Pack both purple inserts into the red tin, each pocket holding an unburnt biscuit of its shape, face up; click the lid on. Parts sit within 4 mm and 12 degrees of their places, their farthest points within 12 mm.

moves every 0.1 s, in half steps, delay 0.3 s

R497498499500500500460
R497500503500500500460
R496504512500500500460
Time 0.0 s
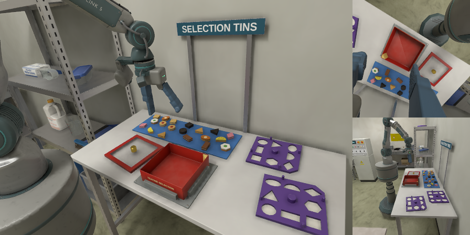C528 R466581419500600500407500536090e394462389

R492518535500502500500
R488534564501506502469
R486548589501506502500
R485556601503506501500
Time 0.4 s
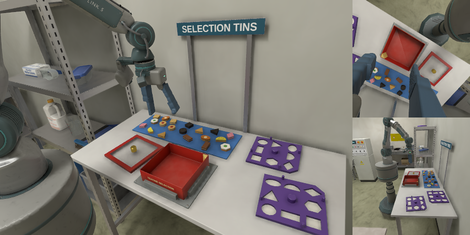C528 R466582421500600500407500536064e395463390

R484558605503506501500
R483558606503508501500
R483560607503508503500
R482560606504508503500
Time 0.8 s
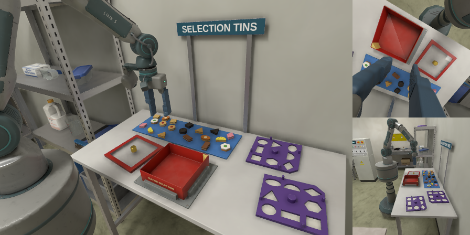C528 R464593440499600500408499540045e402467400

R484560606503506501500
R484560608503506501500
R485560608505508502500
R484558607505508502500
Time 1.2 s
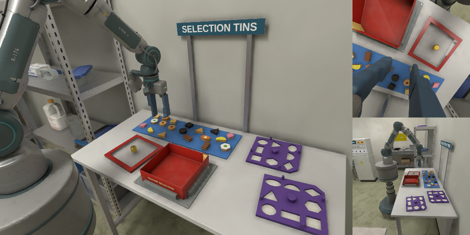C528 R461607464497600500411497546045e410476415

R485558606504506502500
R485560607503506501500
R485558601503506501500
R485556592504506500500
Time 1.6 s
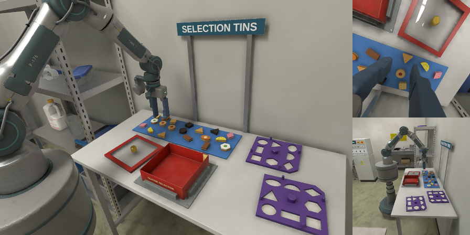C528 R458620487495600502414495550045e414489432

R489546574504506499500
R492536556503504501500
R495522535503502501500
R497510517
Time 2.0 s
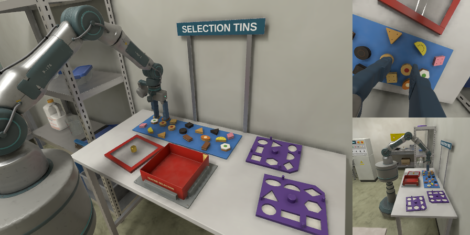C528 R455633508494600503416494554045e416505446

R499500506
hold
hold
hold
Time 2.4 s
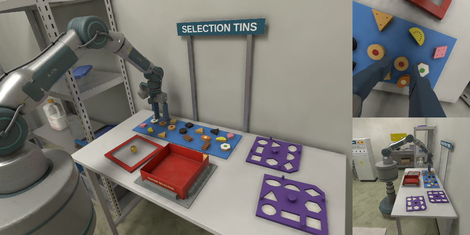C528 R455638515494600503417493555045e416513452

R499498498
hold
R498496497
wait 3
R500498500500508500500
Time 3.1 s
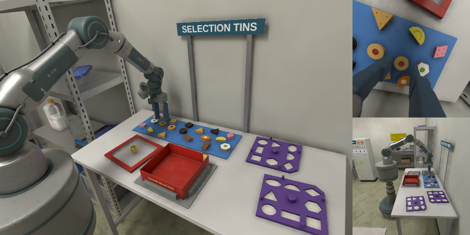C528 R455638515494600504417493555045e416513452

R501498502500514500500
R504502502500522500500
R504506502501526502500
R505514503503526500500
